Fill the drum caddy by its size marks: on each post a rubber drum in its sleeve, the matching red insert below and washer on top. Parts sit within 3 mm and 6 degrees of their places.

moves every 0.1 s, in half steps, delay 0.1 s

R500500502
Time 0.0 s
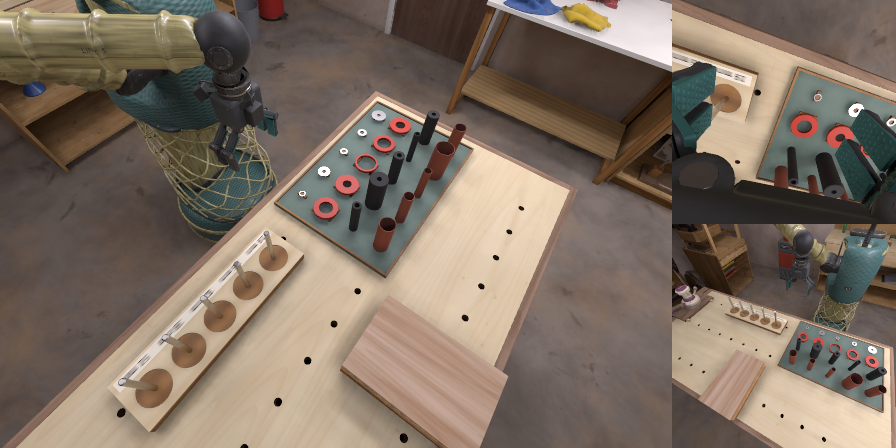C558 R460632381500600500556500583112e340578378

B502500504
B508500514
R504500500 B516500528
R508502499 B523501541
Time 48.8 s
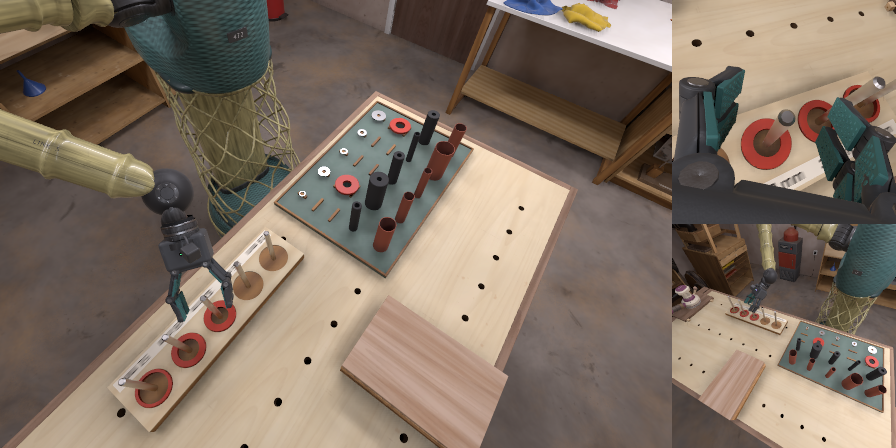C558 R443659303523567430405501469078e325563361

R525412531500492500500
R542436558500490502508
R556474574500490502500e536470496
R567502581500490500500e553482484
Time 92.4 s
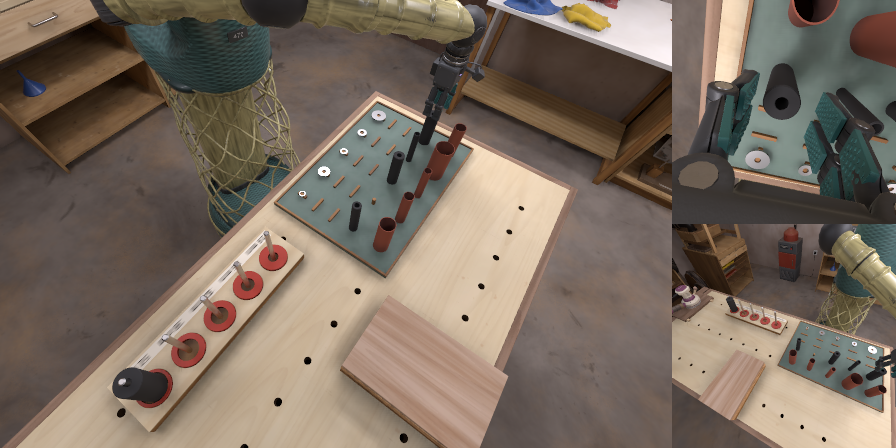C558 R584659451500600499441500420055e480566404

R498538502
R500544502
R500536502
R500524500
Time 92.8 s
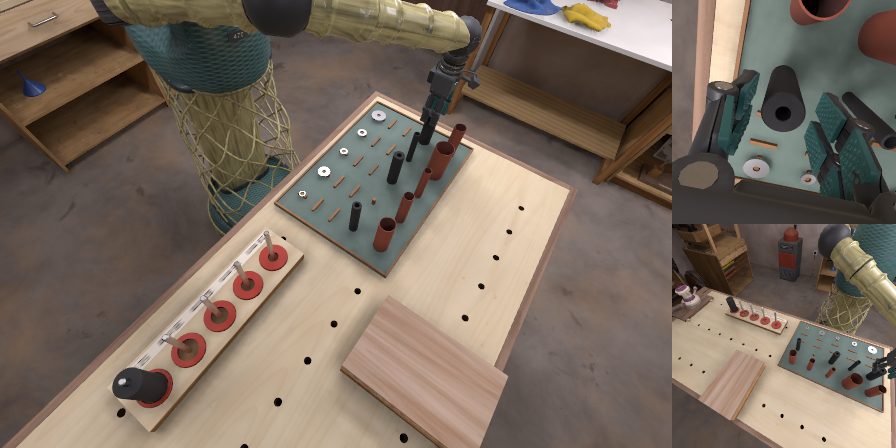C558 R584667452500600499441500420055e481570404

hold
hold
R500498500502500500471
hold
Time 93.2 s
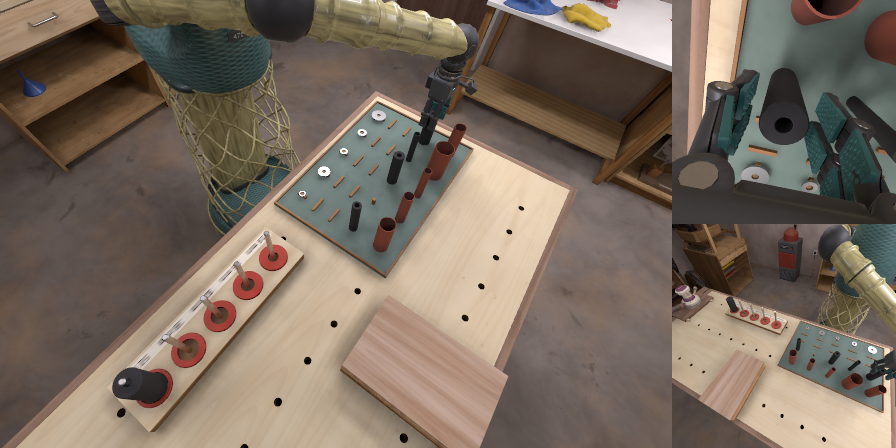C558 R584670452500600499441500420055e482571404

R500500500500500500500
hold
hold
R500490500
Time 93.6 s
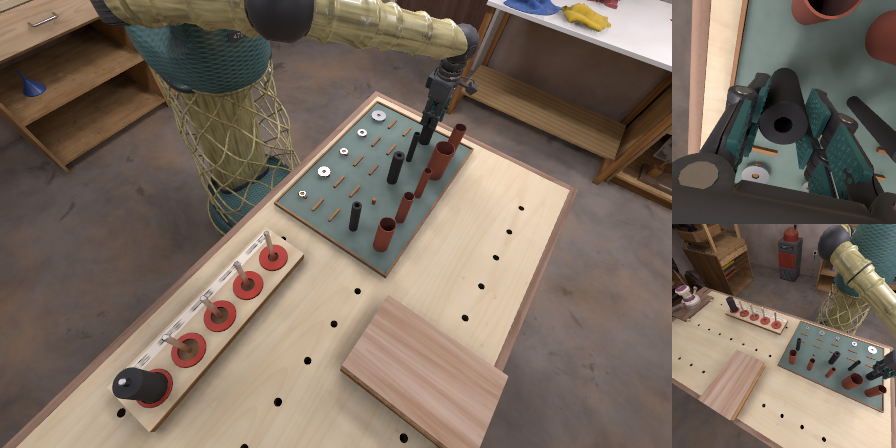C558 R584670452500600500441500420034e482572404

R500480500
R498464500e493488495
R498454500
R500460500
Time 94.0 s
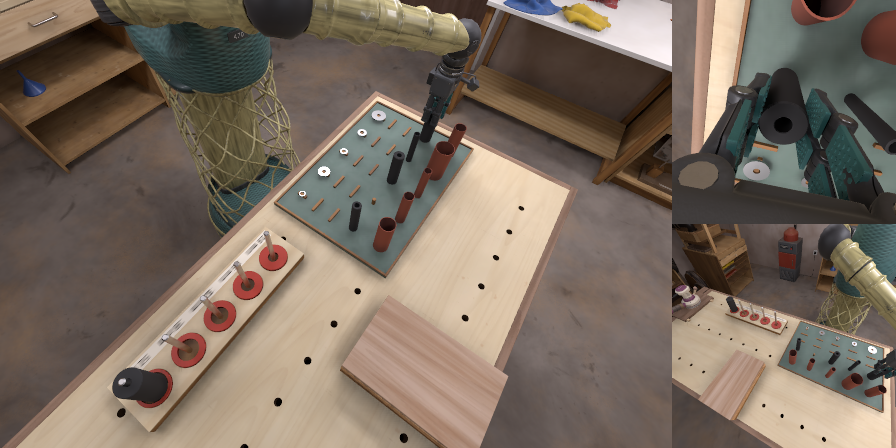C558 R584666452500600500441500420034e481570403

R500472502
hold
R500496500
hold
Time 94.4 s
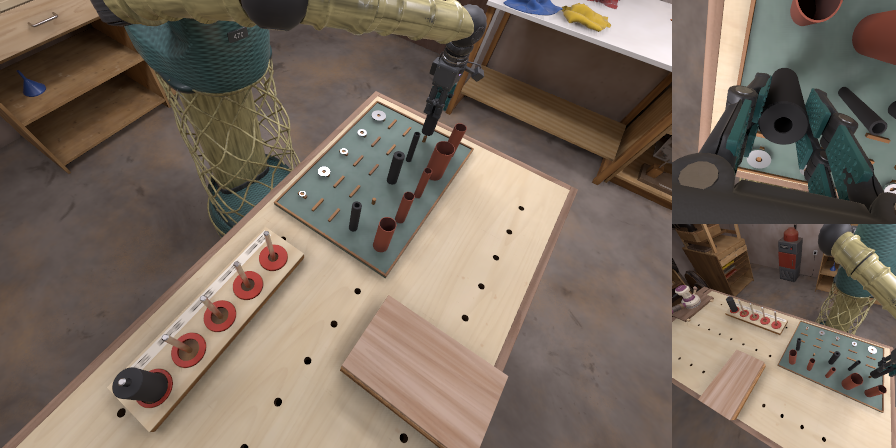C558 R584660452500600500441500420034e480566404

hold
R500486500
R498468498500502500500
R491442493500504500500e483470492
